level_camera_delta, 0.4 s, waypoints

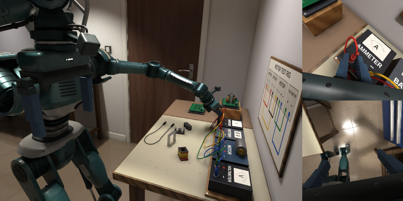R -158 143 326, 0 100 0, -36 0 -93, 110. L 399 417 976, 66 74 15, 21 1 -98, 18. Base. Camera 500, 0 32 95, 100 -1 0

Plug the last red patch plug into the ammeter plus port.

R500500500 L498500500501500495482 B500500500
